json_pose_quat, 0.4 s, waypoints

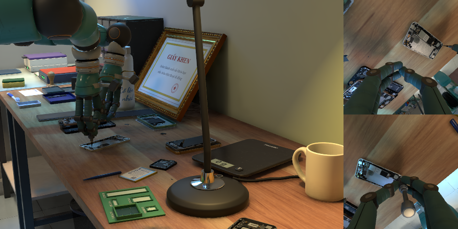R 502 -118 62, 0 0 -100, -70 -71 0, 4, tips 0 -10 145, 12 8 146, -12 12 145. L 581 20 57, -28 -12 -95, -70 -65 29, 0, tips 0 4 145, 12 -4 146, -12 -5 146. Base. Camera 172 -1256 391, 43 87 -25, 90 -45 -2
{"right": {"position": [0.502, -0.118, 0.062], "rotation": [0.002, 0.926, -0.378, 0.002], "gripper": 0.004, "thumb": [0.000, -0.010, 0.145], "index": [0.012, 0.008, 0.146], "middle": [-0.012, 0.012, 0.145]}, "left": {"position": [0.581, 0.020, 0.057], "rotation": [0.115, 0.903, -0.399, -0.106], "gripper": 0.000, "thumb": [0.000, 0.004, 0.145], "index": [0.012, -0.004, 0.146], "middle": [-0.012, -0.005, 0.146]}, "base": [0.000, 0.000, 0.000]}

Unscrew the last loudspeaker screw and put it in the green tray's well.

{"right": {"position": [0.502, -0.118, 0.059], "gripper": 0.000, "thumb": [0.000, 0.003, 0.138], "index": [0.012, 0.003, 0.144], "middle": [-0.012, -0.004, 0.138]}, "left": {"position": [0.581, 0.020, 0.056], "thumb": [0.000, 0.003, 0.144], "index": [0.012, -0.003, 0.146], "middle": [-0.012, -0.004, 0.145]}}
